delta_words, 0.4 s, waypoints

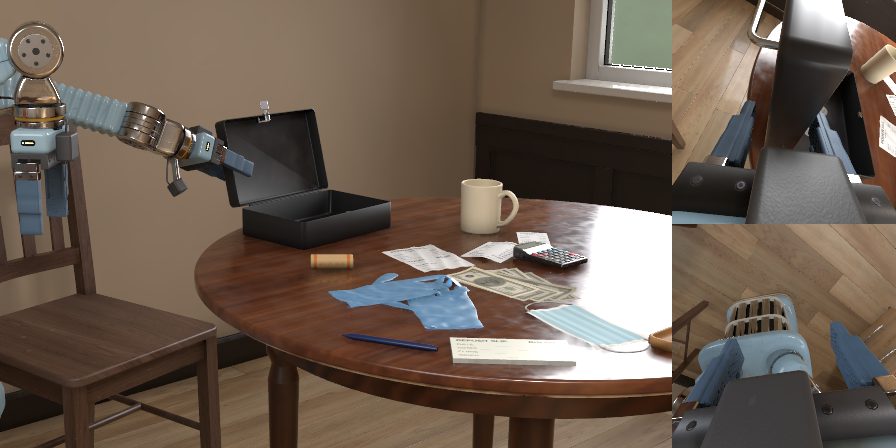R -389 336 1410, 0 100 0, -7 0 -100, 94. L -190 389 2027, 69 46 56, 71 -26 -66, 58. Camera 508, 0 24 97, 100 -1 0

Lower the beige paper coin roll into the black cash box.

R right 0 tipaway 0 L left 35 up 16 near 68 cw 4 tipleft 3 close 2
